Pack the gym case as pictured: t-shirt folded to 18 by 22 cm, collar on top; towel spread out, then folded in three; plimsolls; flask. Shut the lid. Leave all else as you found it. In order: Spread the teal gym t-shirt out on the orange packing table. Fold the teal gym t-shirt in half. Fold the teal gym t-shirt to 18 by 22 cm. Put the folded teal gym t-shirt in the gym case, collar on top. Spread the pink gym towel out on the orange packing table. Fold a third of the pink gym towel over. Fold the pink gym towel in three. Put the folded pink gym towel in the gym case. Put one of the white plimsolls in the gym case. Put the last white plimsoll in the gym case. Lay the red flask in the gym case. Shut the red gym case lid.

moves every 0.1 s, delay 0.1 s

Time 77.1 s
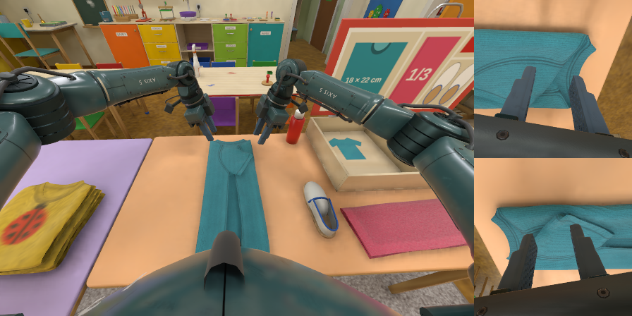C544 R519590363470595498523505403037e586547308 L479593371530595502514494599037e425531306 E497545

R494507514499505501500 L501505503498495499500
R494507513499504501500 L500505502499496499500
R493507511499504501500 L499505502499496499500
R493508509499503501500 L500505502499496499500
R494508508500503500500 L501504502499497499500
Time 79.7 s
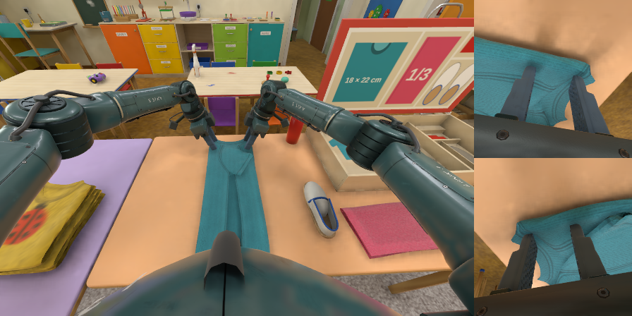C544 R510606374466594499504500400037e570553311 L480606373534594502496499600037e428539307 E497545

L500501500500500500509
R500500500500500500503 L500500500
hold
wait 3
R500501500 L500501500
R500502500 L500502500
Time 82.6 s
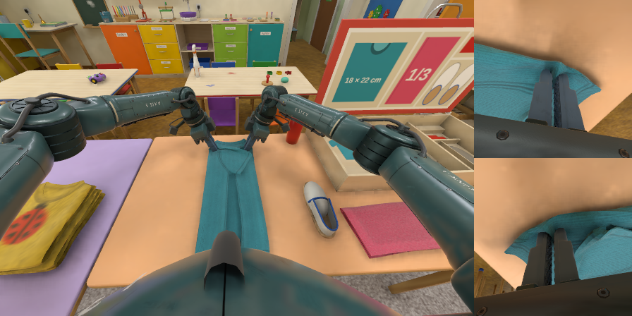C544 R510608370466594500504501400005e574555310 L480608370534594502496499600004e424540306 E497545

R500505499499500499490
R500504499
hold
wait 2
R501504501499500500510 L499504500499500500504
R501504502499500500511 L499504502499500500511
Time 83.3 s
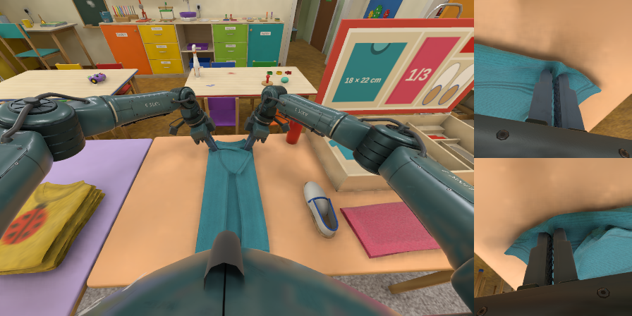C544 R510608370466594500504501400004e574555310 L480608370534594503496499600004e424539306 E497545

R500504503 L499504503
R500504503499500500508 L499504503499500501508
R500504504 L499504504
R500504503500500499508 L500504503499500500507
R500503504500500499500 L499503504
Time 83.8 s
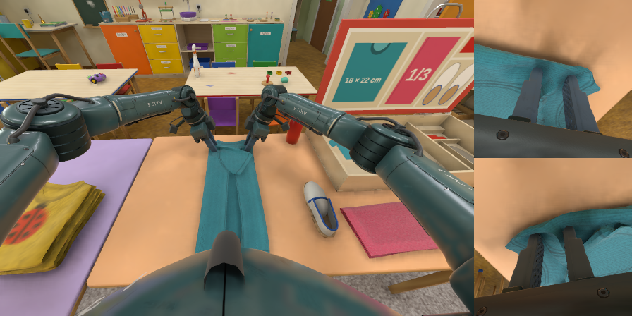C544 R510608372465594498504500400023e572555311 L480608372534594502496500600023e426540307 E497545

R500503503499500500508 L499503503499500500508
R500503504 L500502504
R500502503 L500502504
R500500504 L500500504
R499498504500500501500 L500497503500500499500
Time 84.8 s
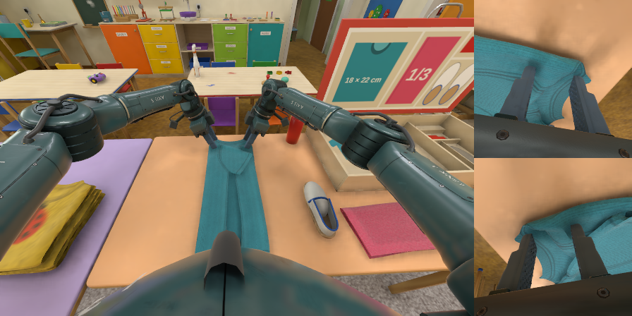C544 R510605375464593496504498400038e567552312 L480606375537593499496502600037e431541308 E497545

R495500505499500502500 L504500507499500497500
R494501505499500502500 L505501506
R495502504499500502500 L504502504499500498500
R497502502 L503502502
R499503501 L501503501
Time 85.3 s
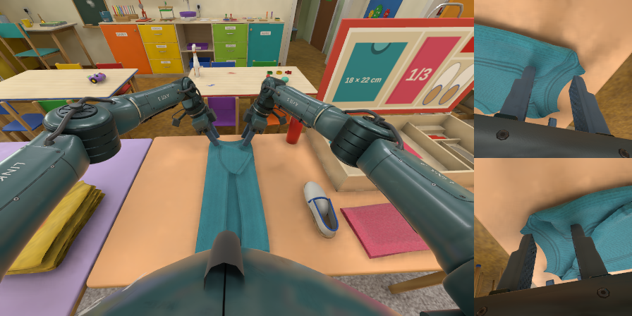C544 R508605378460592495504496400038e561552312 L482605378540592498496504600037e438543308 E497545

R500504500 L500504501
R500505500 L500505500
hold
hold
hold
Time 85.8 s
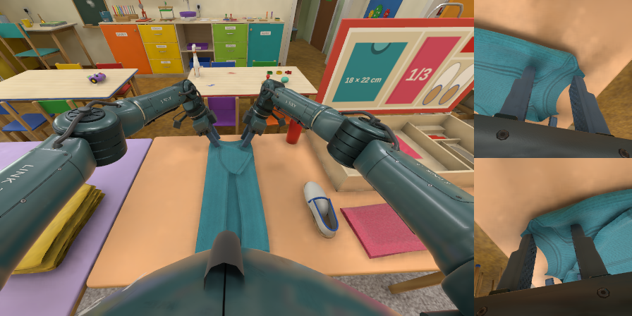C544 R507607378460591495505496400038e560552312 L482607378541591498496504600037e440545308 E497545

R500501500 L500501500
R500503500 L500502500
R500504500 L500504500
R500503500 L500504500
R500503500 L500504500
L500504500
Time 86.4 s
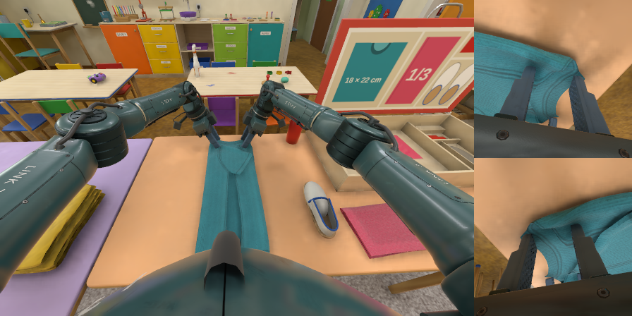C544 R507608378460591495504496400038e560553312 L482608378541591498495504600037e440545308 E497545

R500503500 L500504500
R500504500 L500505500
hold
L500504500
R500504499500500500493 L500504499500500500494
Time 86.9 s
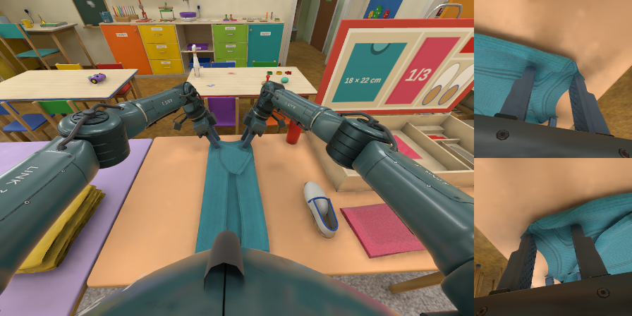C544 R507608378460591495504496400038e560553312 L482609379541591498495504600037e441546308 E497545

R500504498 L500504497
R501504497500500500493 L500504496500500500490
R501504496 L500504497
R501504497500500500493 L500504497500500501492
R500504496 L500505496
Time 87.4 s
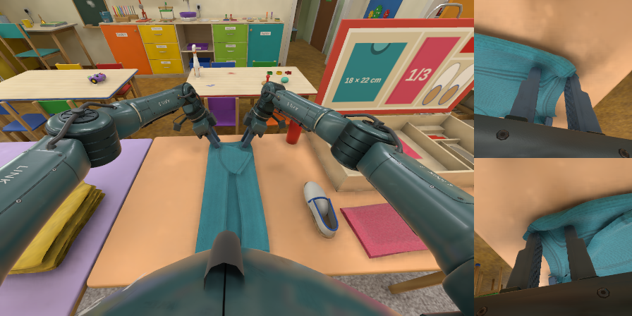C544 R507608377459591495505496400022e562554312 L483608377541591498495504600023e437545308 E497545

R501504497500500499494 L499505496500500500494
R501504496 L499504496
R501504496499500500493 L499504496499500501493
R501504495499500500493 L500505495499500501493
L499505496
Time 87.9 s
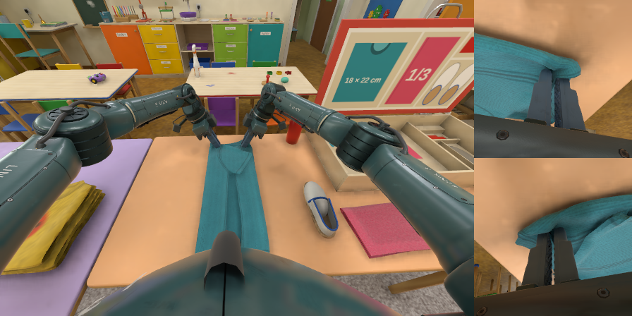C544 R507608375459591494505496400004e565554312 L483608375541591498495504600005e433544308 E497545

R501505498
L499504499
hold
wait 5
R501504501499500499506
R501504503499500499514
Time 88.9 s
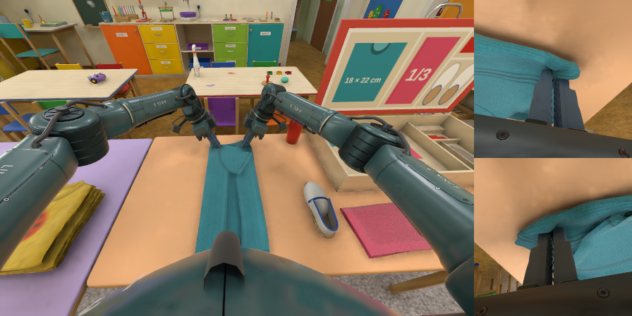C544 R507608374459591495505496400004e567555311 L483608375541591498495504600005e432544308 E497545

R501504503
R501503503500500500514
R500503503
R500502503500500499510
R500502503
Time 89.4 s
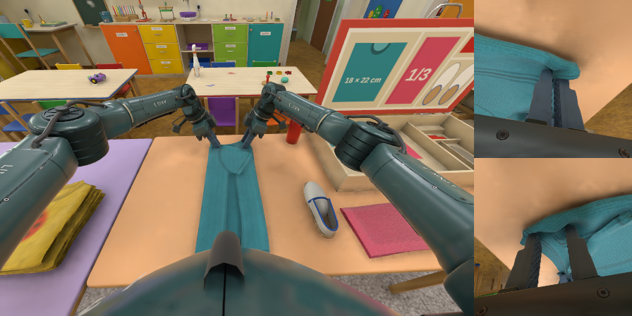C544 R507608376459591495504496400027e564554312 L483608375541591498495504600005e432544308 E497545

R500501503
R500498503499500500500
R499495503498500500500
R498493502498500500500
R497494501498500500500
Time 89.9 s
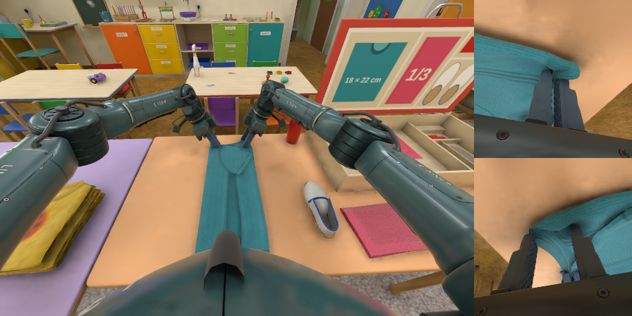C544 R507607377460591493504495400036e560552312 L483608374541591498495504600005e432544308 E497545

R497498500498500500500 L500505499
R498501500497500499500
R499504500
R498506500498500500500
hold
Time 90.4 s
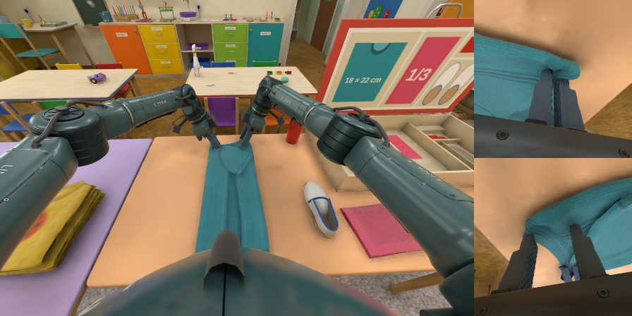C544 R506606377460591489504490401036e554550313 L483608374541591498495504600005e432544308 E497545

R499502500
hold
hold
hold
R500501500
R500502500
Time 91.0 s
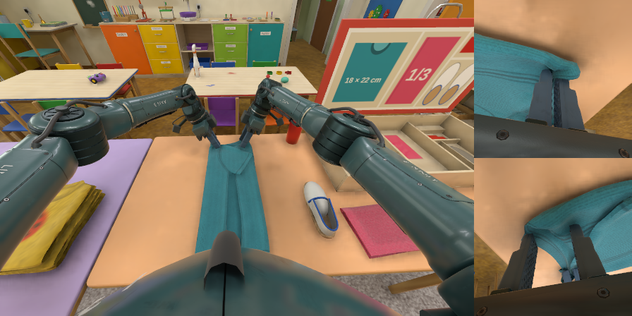C544 R506607377460591488504489401036e552550312 L483608374541591498495504600005e432544308 E497545

R500504500
R500505500
R500505500
R500506500
hold
hold
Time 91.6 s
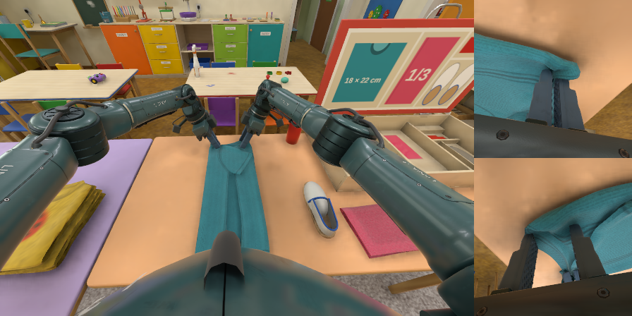C544 R506608377460591489504490401036e552551313 L483608375541591498495504600005e432544308 E497545

R501505500
hold
R500505500499500499494
R500505498
R501505497499500500490
R501505496
R501505496499501500493
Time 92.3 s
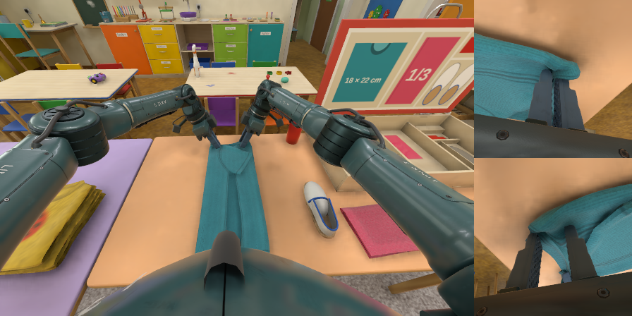C544 R506608377460591489505490401025e553551313 L483608375541591498495504600005e432544308 E497545

R501505496
R501505496499500499494
R501506496
R501506496499500500493
R501506495499500500493
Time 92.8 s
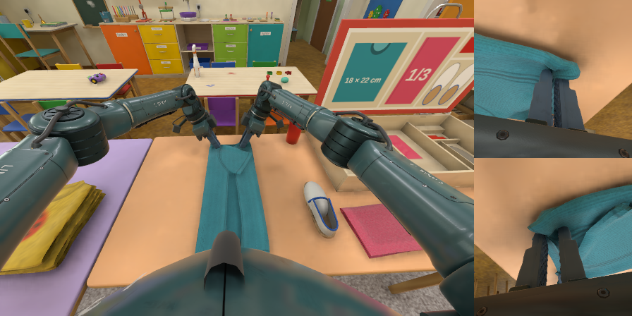C544 R506608375460591489504490401013e557552312 L483608375541591498495504600005e432544308 E497545

R501506495
hold
hold
R501506499499500499490
hold
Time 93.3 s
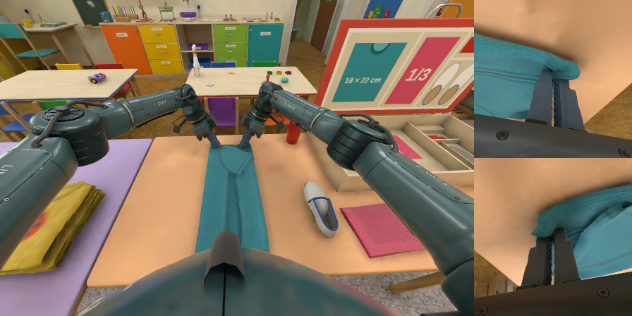C544 R506608374460591489504489401005e560553312 L483608375541591498495504600005e432544308 E497545

hold
hold
hold
R501504498500500500500 L499503499
R501502498 L499500498
R501500498501500499500 L499498498
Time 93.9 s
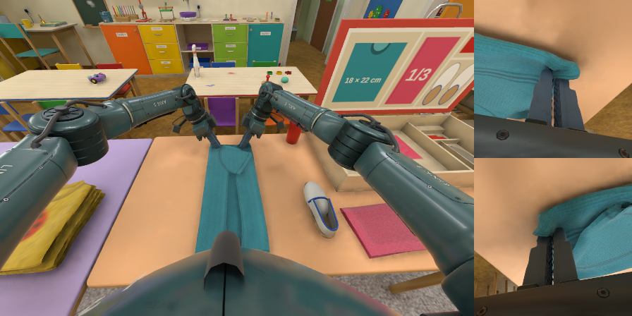C544 R506608373460591489504490401004e561553312 L483608374541591498495504600005e432544308 E497545

R501498497 L499496498
R501495496501500500500 L500494497
R501493496501500501500 L500493496500501500500
R500492496502499500500 L500491495
R500490494502500500500 L500489494501500500500
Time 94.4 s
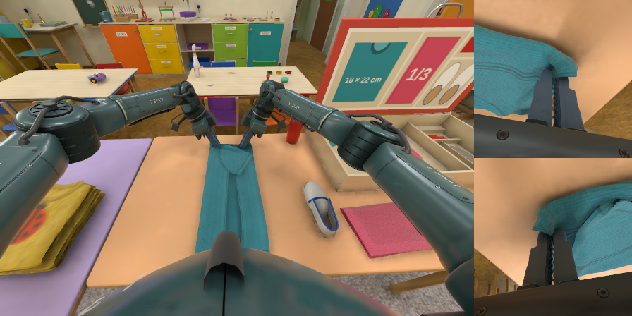C544 R506605371460591491504492400004e566554311 L483605372541591498496504600004e429542307 E497545

R500487491503500500500 L500487491502500500500
R501486489503500501500 L500486488502500500500
R501484486504499501500 L500484486503500500500
R501482482504500500500 L500483482503500500500
R501480479504500500500 L501481479503500500500
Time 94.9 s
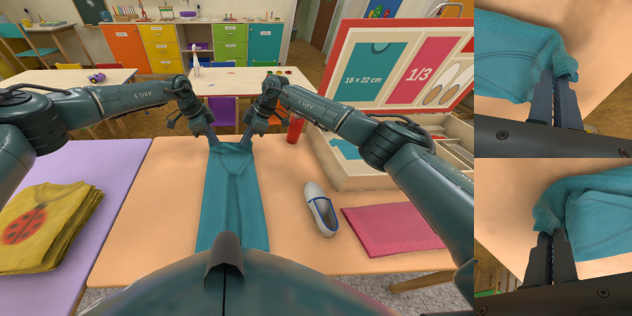C544 R507598365460591497505499400004e576553310 L483598366541591502496500600004e420536305 E497545

R501480478504500500500 L501481478503500500500
R501481479504500500500 L501481478
R500481480503499501500 L500481479502500500500
R501481480503499501500 L500481481503500500500
R501482481502500500500 L501482481503500501500
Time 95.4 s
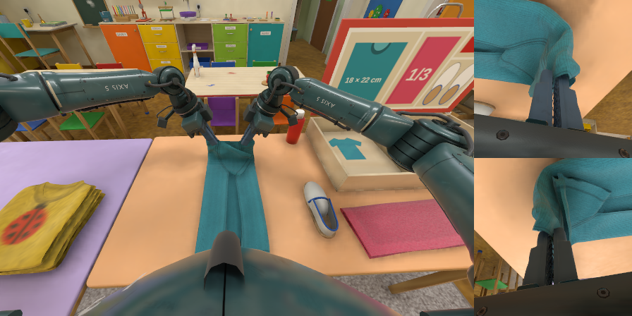C544 R507587354459591504505506400004e587550307 L483587355541591507496494600004e409527300 E497545

R501484483502500500500 L501484482
R500485484502500500500 L500485484502501500500e492485492
R500486485502500500500 L501486485e492487492
R501486486502500500500 L501487486502500500500
R501488488 L500489488
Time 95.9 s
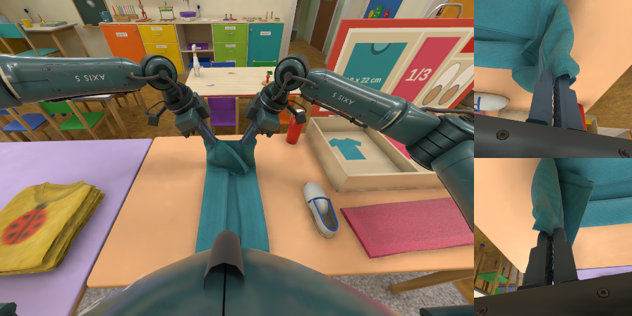C544 R507579345459591508504510401004e593547305 L484579346540591511496490599004e403520295 E497545

R501490489501499500500 L500489489501500500500
R500491490501499500500 L500491490501500500500
R500492491501500500500 L501492491
R500493492501500500500 L500493492501500500500
R500493493501500500500 L500493493
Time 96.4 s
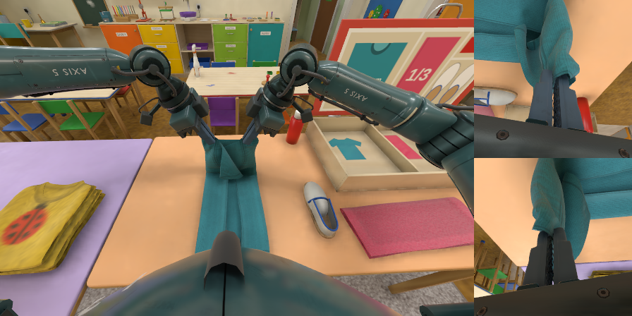C544 R507573339459591510504513401004e596545304 L484573340540591513496488599004e400517292 E497545

L500496496
hold
hold
hold
R500500499
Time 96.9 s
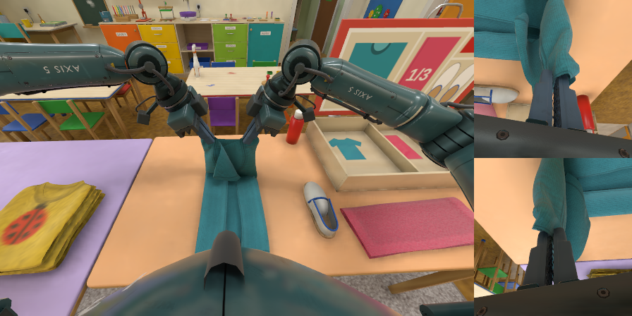C544 R507572338459591510504513401004e596544303 L484572339540590514496487599004e399516291 E497545

hold
hold
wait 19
B495500500
B483500500
B468500500
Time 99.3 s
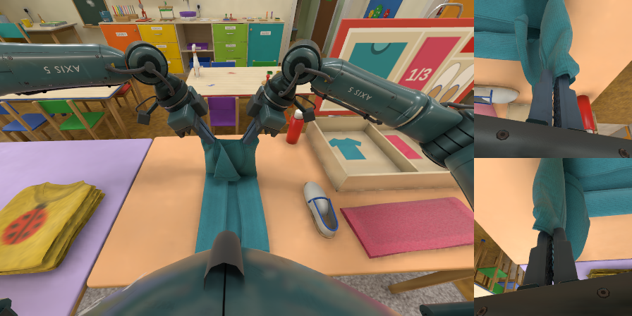C544 R507572338459591510505513401004e596544303 L484572339540591513496487599004e399516290 E497545

R501498498501500500500 B459500500
L500499499501500501500 B460500500
L500500500 B472500500
L500501501500500500500 B488500500
hold
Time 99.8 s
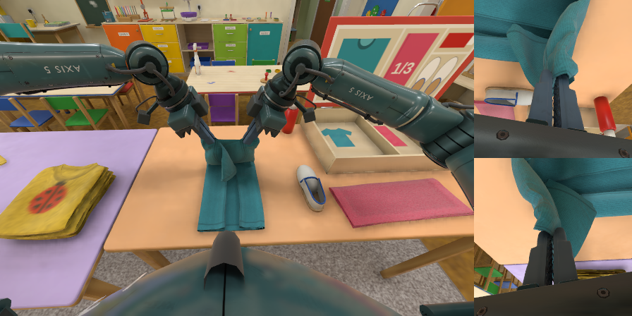C544 R508572338459591511504514401004e596544304 L484572339540591514496486599004e399515292 E497545

hold
hold
hold
hold
hold
hold
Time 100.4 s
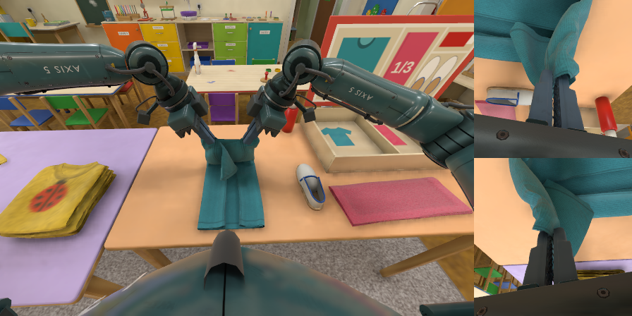C544 R508572338459591511504514401004e596544303 L484572339540591514496486599004e399515291 E497545

hold
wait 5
R500502498 L500502498
R500504496 L500504496
R500505495501500500500 L500506494501500500500
R501506495 L501506494
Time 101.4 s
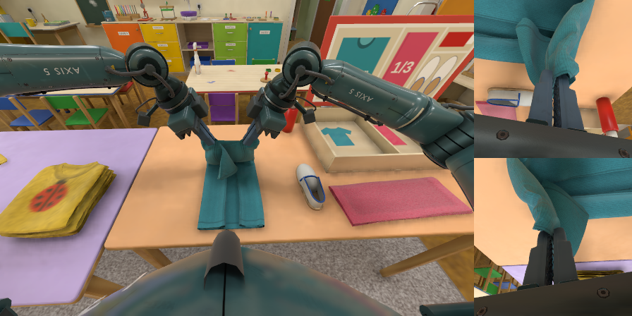C544 R508573337459591511504514401004e597544303 L484573338540591514496486599004e399516291 E497545

R501508493501500500500 L501507492501500500500
R501509492501500500500 L500508491
R500510490 L500510489501500500500
R500512489502500500500 L501512488502500500500
R500513487 L501514486502500500500
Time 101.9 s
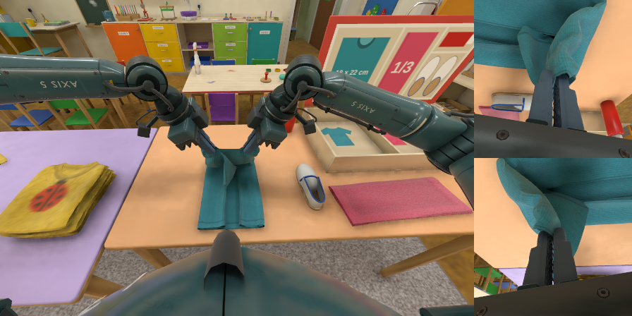C544 R508577333459590512504515401004e599546301 L484577333540590516496485599004e397516290 E497545

R501514486502499501500 L501515484502500500500
R501516485502499501500 L501516483502500500500
R501517484502500500500 L501517482502500500500
R500517483502500500500 L501518481502500500500
R500518483502500500500 L501518480502500500500
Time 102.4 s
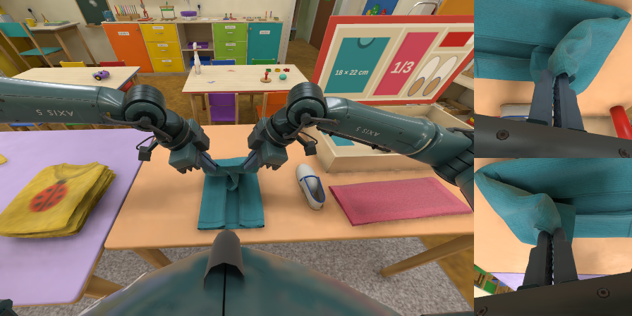C544 R508585325459590516504519402004e603551298 L485585325540590519496481598004e395518288 E497545

R501519482502500500500 L501519478e499502500
R501519481 L501518478501500500500
R501517482501500500500 L501517479
R501516484 L501517481501500500500
R501515486502500500500 L500514483
